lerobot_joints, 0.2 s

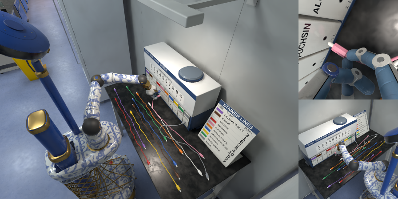R joints -69 70 -84 98 -97 -57 -28, 624 166 898, 46 -2 -89, -89 4 -46, 13, tips 0 28 101, 7 2 144, -7 2 143. Torso joints 481. Base. Camera 114 -739 1892, 31 64 -70, 88 -47 -3
{"j1.pos": -69.4, "j2.pos": 69.5, "j3.pos": -84.3, "j4.pos": 98.4, "j5.pos": -96.8, "j6.pos": -57.1, "j7.pos": -28.5, "grip.pos": 9, "thumb_x.pos": 0.0, "thumb_y.pos": 28.3, "thumb_z.pos": 101.4, "index_x.pos": 7.5, "index_y.pos": 1.6, "index_z.pos": 143.7, "middle_x.pos": -6.6, "middle_y.pos": 2.1, "middle_z.pos": 143.3, "t1.pos": 480.6, "forward.pos": 0.0, "left.pos": 0.0, "turn_left.pos": 0.0}

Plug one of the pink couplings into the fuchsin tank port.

{"j1.pos": -68.8, "j2.pos": 70.0, "j3.pos": -84.4, "j4.pos": 97.3, "j5.pos": -97.5, "j6.pos": -57.6, "j7.pos": -25.8, "grip.pos": 0, "thumb_x.pos": 0.0, "thumb_y.pos": 28.4, "thumb_z.pos": 101.3, "index_x.pos": -2.7, "index_y.pos": 1.6, "index_z.pos": 139.1, "middle_x.pos": 5.0, "middle_y.pos": -0.7, "middle_z.pos": 135.8, "t1.pos": 480.6, "forward.pos": 0.1, "left.pos": 0.1, "turn_left.pos": 0.0}
